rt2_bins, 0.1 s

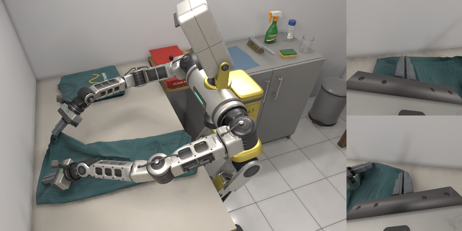R 688 -218 887, 79 31 -53, 37 -93 0, 2. L 745 -17 833, 82 -36 -45, -40 -92 0, 2. Base. Camera 480 738 1748, -24 -69 -68, -94 34 -1

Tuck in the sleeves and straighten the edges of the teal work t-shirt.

0 124 125 130 129 124 131 253 126 133 134 127 127 126 249 128 128 128
